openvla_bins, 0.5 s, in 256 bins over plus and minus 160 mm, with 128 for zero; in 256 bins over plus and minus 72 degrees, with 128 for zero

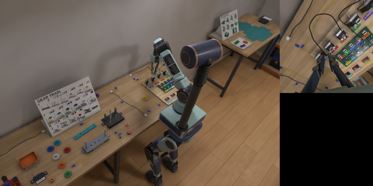R 128 -191 1982, -10 79 61, 98 -2 19, 16. Base. Camera 1384, 9 -70 -71

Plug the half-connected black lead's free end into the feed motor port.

210 118 139 172 92 114 0 128 128 128
